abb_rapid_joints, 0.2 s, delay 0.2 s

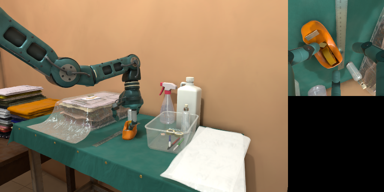R joints 15 44 57 -15 -105 -76, 603 -106 65, 22 36 -91, 48 77 42, 70, tips 0 -43 152, 37 22 153, -37 21 153. Torso joints 628. Camera -76 -643 351, 81 54 -21, 55 -83 0
MoveAbsJ [14.9,43.6,57.4,-14.8,-105.2,-76.3], vmax, fine, tool0;
g_MoveTo 69.6;
Set_thumb [0.0,-43.2,152.4];
Set_index [37.4,21.6,152.8];
Set_middle [-37.2,21.5,152.5];
Set_torso [627.8];

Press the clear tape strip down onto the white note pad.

MoveAbsJ [14.8,43.3,57.5,-14.8,-105.1,-76.1], vmax, fine, tool0;
g_MoveTo 69.9;
Set_thumb [0.0,-43.8,152.4];
Set_index [37.2,22.1,152.8];
Set_middle [-37.1,22.0,152.5];
